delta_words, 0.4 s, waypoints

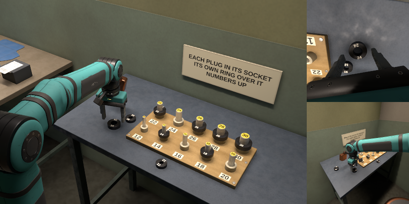R -160 805 1028, 0 100 0, -97 0 25, 71. Camera 830, 0 58 82, 100 0 0

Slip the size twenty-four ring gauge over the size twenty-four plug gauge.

R down 21 near 1
